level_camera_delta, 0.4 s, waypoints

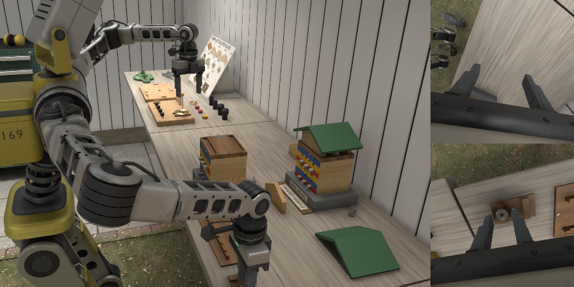R 76 630 679, 0 100 0, -30 0 96, 32. L -90 434 1427, 0 100 0, 83 0 55, 74. Base. Camera 666, 1 41 91, 100 -1 0

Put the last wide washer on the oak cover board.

R499513500500500500486 L500500500 B500500500
